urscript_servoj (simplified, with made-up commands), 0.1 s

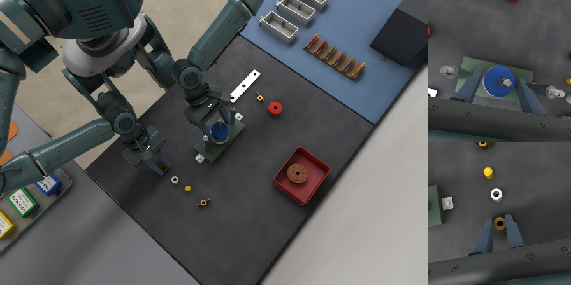R joints 73 55 -108 131 -150 72 92, 393 -194 18, 49 -1 -87, -1 -100 0, 21. L joints 94 10 -115 106 -125 72 107, 454 -11 62, 50 -1 -86, -1 -100 1, 61. Torso joints 429. Base. Camera 677 -271 864, -24 26 -94, 76 65 -2
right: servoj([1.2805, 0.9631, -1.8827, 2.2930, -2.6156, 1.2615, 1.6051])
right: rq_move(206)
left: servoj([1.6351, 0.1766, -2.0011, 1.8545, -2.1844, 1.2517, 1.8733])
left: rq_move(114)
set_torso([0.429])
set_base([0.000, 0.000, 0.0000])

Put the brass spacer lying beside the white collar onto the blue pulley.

right: servoj([1.2852, 0.9657, -1.8798, 2.2949, -2.6092, 1.2624, 1.6010])
right: rq_move(230)
left: servoj([1.6388, 0.1778, -1.9979, 1.8571, -2.1798, 1.2543, 1.8717])
